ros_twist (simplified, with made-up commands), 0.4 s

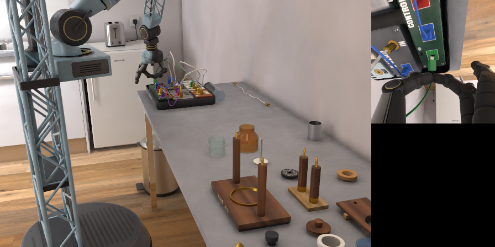R 557 412 91, 14 28 -95, -90 44 -1, 0, tips 0 -12 159, 30 97 175, 0 7 161, -30 98 175. Base. Camera -250 -1659 599, 41 85 -33, 90 -44 -3

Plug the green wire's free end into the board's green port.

twist: {linear: {x: 0.007, y: -0.014, z: 0.013}, angular: {x: 0.15, y: -0.09, z: -0.55}}
gripper: {position: 0.000}
thumb: {thumb_x: 0.000, thumb_y: 0.007, thumb_z: -0.003}
index: {index_x: 0.000, index_y: -0.006, index_z: 0.003}
middle: {middle_x: 0.000, middle_y: -0.010, middle_z: -0.005}
ring: {ring_x: 0.000, ring_y: -0.005, ring_z: 0.002}
cmd_vel: {linear: {x: 0.000, y: 0.000}, angular: {z: 0.000}}
